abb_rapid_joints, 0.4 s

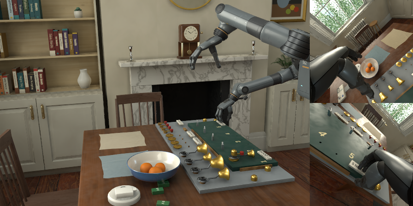R joints -39 63 13 113 68 -38 -10, 387 -509 64, 0 -1 -100, 98 17 0, 29, tips 16 24 124, 26 69 125, 6 70 125, -13 40 67. L joints 101 45 -62 78 -107 88 -126, 605 -8 476, 0 0 -100, -100 0 0, 96, tips 17 13 122, 29 -106 123, 6 -107 125, -18 -107 121. Torso joints 674. Base. Camera 862 1358 654, -2 -97 -24, -100 3 -3
T_ROB_R: MoveAbsJ [-38.5,63.3,13.0,112.9,68.4,-38.0,-9.6], vmax, fine, tool0;
T_ROB_R: g_MoveTo 29.4;
T_ROB_R: Set_thumb [16.3,23.6,123.6];
T_ROB_R: Set_index [25.5,68.8,124.5];
T_ROB_R: Set_middle [5.6,70.2,124.6];
T_ROB_R: Set_ring [-13.1,40.2,66.7];
T_ROB_L: MoveAbsJ [101.0,44.9,-62.4,78.1,-106.6,88.4,-126.3], vmax, fine, tool0;
T_ROB_L: g_MoveTo 96.0;
T_ROB_L: Set_thumb [16.9,12.6,122.0];
T_ROB_L: Set_index [29.1,-106.0,123.5];
T_ROB_L: Set_middle [5.6,-106.9,124.6];
T_ROB_L: Set_ring [-18.0,-107.0,121.0];
Set_torso [673.5];
Set_base [0.0,0.0,0.0];

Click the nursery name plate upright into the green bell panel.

T_ROB_R: MoveAbsJ [-36.5,62.8,10.2,110.5,68.2,-37.1,-10.7], vmax, fine, tool0;
T_ROB_R: g_MoveTo 29.8;
T_ROB_R: Set_thumb [16.2,23.7,123.6];
T_ROB_R: Set_index [25.8,70.6,124.8];
T_ROB_R: Set_ring [-13.2,40.1,66.2];
T_ROB_L: MoveAbsJ [101.1,44.2,-62.6,77.1,-106.7,88.3,-126.5], vmax, fine, tool0;
